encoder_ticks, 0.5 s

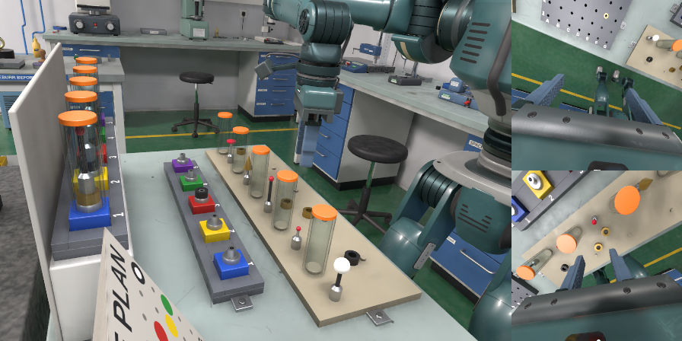R joints 94 39 -98 112 -90 84 -79, 414 -135 987, 0 -1 -100, -49 -87 0, 44. L joints -25 131 41 117 126 -81 47, 370 251 1159, 0 0 -100, 0 -100 0, 110. Torso joints 441. Base. Camera 794 304 1213, -49 -76 -42, -86 51 8
3115,2497,928,3317,1027,2999,1154,44,1762,3534,2509,3374,3483,1123,2578,110,441,0,0,2048

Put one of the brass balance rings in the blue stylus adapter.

3025,2470,855,3327,912,2905,1235,44,1763,3534,2509,3374,3483,1124,2578,110,441,0,0,2048
